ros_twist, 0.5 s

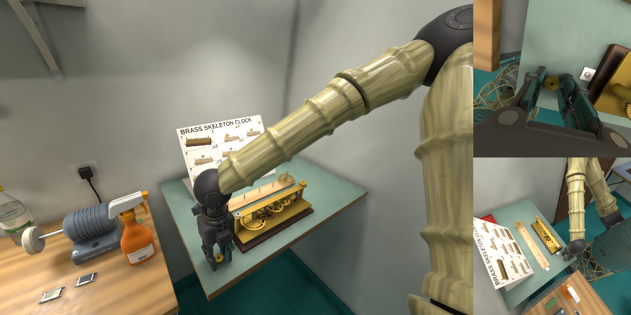R 473 -64 871, 0 0 -100, 29 -96 0, 33. Base. Camera 138 -25 1350, 86 -24 -46, -27 -96 0

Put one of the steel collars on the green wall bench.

twist: {linear: {x: -0.001, y: 0.000, z: 0.126}, angular: {x: 0.00, y: 0.00, z: 0.00}}
gripper: {position: 0.024}
cmd_vel: {linear: {x: 0.000, y: 0.000}, angular: {z: 0.000}}
